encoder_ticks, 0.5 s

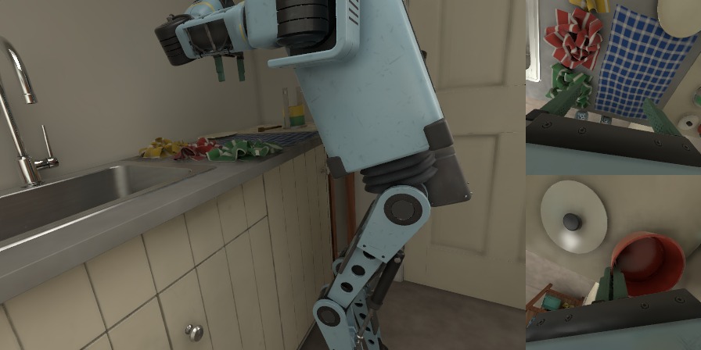R joints -46 56 70 117 79 -97 -43, 200 -596 949, -1 1 -100, 62 -78 -1, 3. L joints 111 -1 -65 83 89 -115 85, 429 -56 1149, 0 0 -100, 0 -100 0, 110. Torso joints 466. Base. Camera -163 771 1064, 51 -82 -26, -86 -50 -12
1522,2688,2841,3383,2945,939,1556,3,3307,2035,1309,2998,3061,737,3013,110,466,0,0,2048

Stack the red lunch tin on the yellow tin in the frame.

1510,2703,2909,3408,2985,892,1555,0,3310,2035,1310,2998,3062,736,3014,110,465,0,0,2048
